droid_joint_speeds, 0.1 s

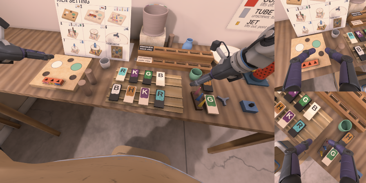R joints 126 36 -118 120 -52 3 -136, 421 -172 135, 31 27 -91, 66 -75 0, 44, tips 0 -31 146, 0 30 147. L joints 141 100 -110 136 -72 -8 -154, 392 430 192, 73 -13 -67, -17 -99 0, 25, tips 0 21 146, 0 -21 146. Torso joints 443. Base. Camera 94 11 480, 56 11 -82, 18 -98 0

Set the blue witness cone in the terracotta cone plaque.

[0.00, -0.01, 0.00, 0.00, 0.00, 0.00, 0.00, 0.65, 0.000, 0.000, 0.000, 0.000, 0.000, 0.000, 0.00, 0.01, 0.00, -0.01, 0.00, 0.00, -0.01, 0.80, 0.000, 0.000, 0.000, 0.000, 0.000, 0.000, 0.000, -0.038, -0.077, -0.09]
